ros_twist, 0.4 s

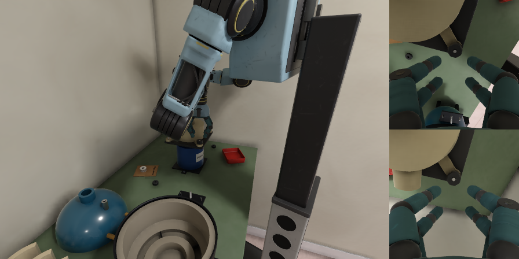R 518 -136 240, 0 -1 -100, 85 53 0, 36, tips 19 -26 131, 19 26 131, -19 26 131, -19 -26 131. L 301 1 236, 1 0 -100, -85 -53 -1, 35, tips 18 26 131, 19 -26 131, -19 -26 131, -19 26 131. Base. Camera -153 628 594, 55 -73 -40, -80 -60 -1

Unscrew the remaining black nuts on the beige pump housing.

right_twist: {linear: {x: 0.000, y: 0.000, z: -0.001}, angular: {x: 0.00, y: 0.00, z: 0.00}}
right_gripper: {position: 0.036}
right_thumb: {thumb_x: 0.000, thumb_y: 0.000, thumb_z: 0.000}
right_index: {index_x: 0.000, index_y: 0.000, index_z: 0.000}
right_middle: {middle_x: 0.000, middle_y: 0.000, middle_z: 0.000}
right_ring: {ring_x: 0.000, ring_y: 0.000, ring_z: 0.000}
left_twist: {linear: {x: 0.001, y: -0.003, z: -0.001}, angular: {x: 0.00, y: 0.00, z: 0.00}}
left_gripper: {position: 0.035}
left_thumb: {thumb_x: 0.000, thumb_y: 0.000, thumb_z: 0.000}
left_index: {index_x: 0.000, index_y: 0.000, index_z: 0.000}
left_middle: {middle_x: 0.000, middle_y: 0.000, middle_z: 0.000}
left_ring: {ring_x: 0.000, ring_y: 0.000, ring_z: 0.000}
cmd_vel: {linear: {x: 0.000, y: 0.000}, angular: {z: 0.000}}
